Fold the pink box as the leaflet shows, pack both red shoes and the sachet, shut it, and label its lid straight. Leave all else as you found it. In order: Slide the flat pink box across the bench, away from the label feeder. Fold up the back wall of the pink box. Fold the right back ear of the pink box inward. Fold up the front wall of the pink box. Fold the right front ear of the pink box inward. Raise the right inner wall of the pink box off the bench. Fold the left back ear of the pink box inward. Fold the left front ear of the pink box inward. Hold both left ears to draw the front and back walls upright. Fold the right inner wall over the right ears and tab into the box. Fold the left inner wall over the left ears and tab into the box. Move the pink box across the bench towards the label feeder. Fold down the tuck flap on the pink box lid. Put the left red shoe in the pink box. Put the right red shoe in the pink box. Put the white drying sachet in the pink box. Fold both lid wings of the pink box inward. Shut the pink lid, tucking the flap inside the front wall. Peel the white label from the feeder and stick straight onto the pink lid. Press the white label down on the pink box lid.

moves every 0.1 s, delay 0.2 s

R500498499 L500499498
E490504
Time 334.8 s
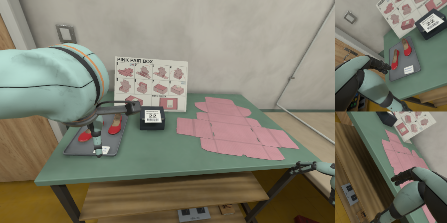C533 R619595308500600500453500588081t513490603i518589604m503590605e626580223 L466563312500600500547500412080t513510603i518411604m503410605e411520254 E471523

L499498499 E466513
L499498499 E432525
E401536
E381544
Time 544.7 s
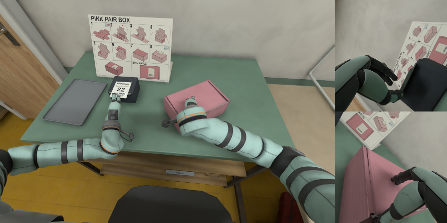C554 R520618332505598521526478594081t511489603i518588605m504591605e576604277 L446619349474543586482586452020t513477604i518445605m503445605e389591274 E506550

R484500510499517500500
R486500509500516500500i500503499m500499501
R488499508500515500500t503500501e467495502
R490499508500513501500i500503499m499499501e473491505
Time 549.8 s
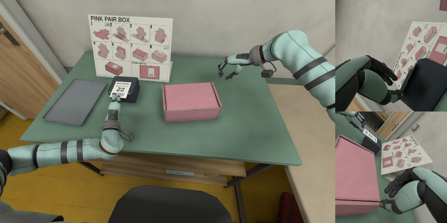C554 R558596362485598509417483554014t512527605i518553605m504553605e611570280 L446619349474543586482586452020t513477604i518445605m503445605e389591273 E506550

hold
Rt500506500i500495500m500495500 L501498508501501500500
L501497517502501500500
Rt500506500i500494500m500495500 L501497517
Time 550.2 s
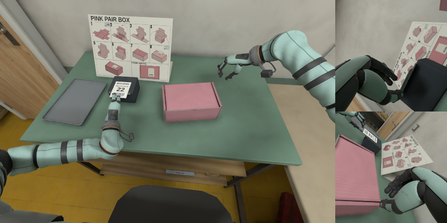C554 R558597362485598509417483554013t512527605i518553605m504553605e611570281 L446619350474543587482586452020t513477604i518445605m503445605e389591274 E506550

Rt500506500i500494500m500495500 L501497513
Rt500505500i500494500m500495500 L501498506
Rm500495500
Rt501511496i499492497m500496498
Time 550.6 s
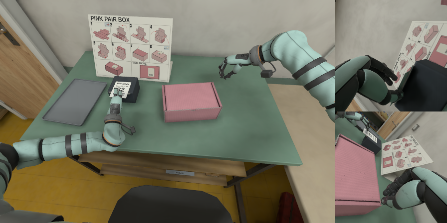C554 R558597362485598509417483554000t512534605i518546606m504546605e611570280 L447618356475542587482587454020t513477604i518445605m503445605e391591277 E506550

Rt502520492i499486494m500494497
Rt502514494i499490496m500496498
Rt502509497i498494498m500498499 Lt500496500i500503500m500504500
Rt501498500i497501500m500499500 Lt500495500i500504500m500505500
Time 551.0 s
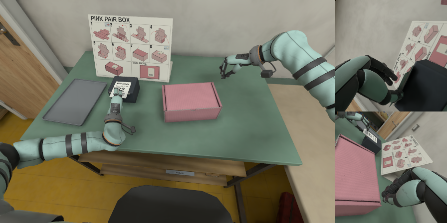C554 R558597362485598509417483554000t512539604i520541605m504542605e611570281 L447618357475542587482587454020t513477604i518445605m503445605e391591277 E506550

Rt501500500i499499500 Lt500495500i500505500m500505500
Rt501500500i500499500m500499500 Lt500496500i500505500m500505500
Rt501502499 Lt500496500i500505500m500505500
Lt500496500i500505500m500506500
